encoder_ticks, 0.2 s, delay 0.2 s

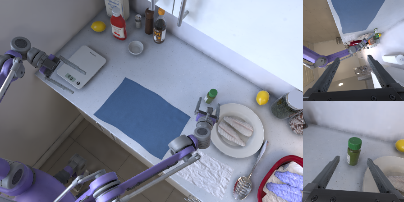R joints 25 37 90 63 42 108, 736 -380 62, 85 23 -47, 26 -97 0, 80. L joints 21 -4 79 72 97 -111, 399 96 254, 17 -92 -34, 98 14 13, 80. Torso joints 193. Camera 225 -373 1108, 31 20 -93, 59 -81 3
2328,2463,3068,2764,2524,3276,80,2288,2005,2944,2868,3146,786,80,193

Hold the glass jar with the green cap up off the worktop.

2295,2575,3023,2747,2494,3299,80,2288,2005,2944,2868,3146,786,80,193
